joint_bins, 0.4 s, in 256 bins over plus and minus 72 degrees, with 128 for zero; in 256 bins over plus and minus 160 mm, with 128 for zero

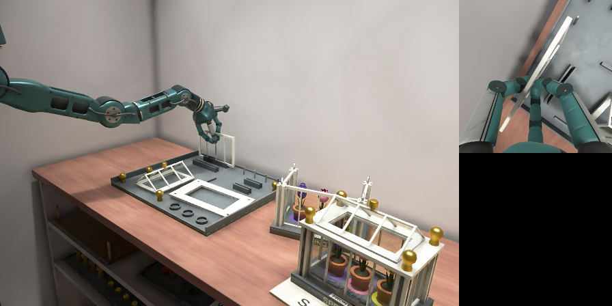R joints 30 63 41 7 -43 164, 713 -365 113, 28 -23 -93, -90 28 -34, 4, tips 0 -17 153, 5 3 151, -7 4 153. Torso joints 588. Base. Camera -575 -989 573, 86 37 -34, 40 -91 2

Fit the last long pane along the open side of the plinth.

123 116 174 132 94 127 0 128 128 128 128 128 128 128 128 128 128 128 128 128
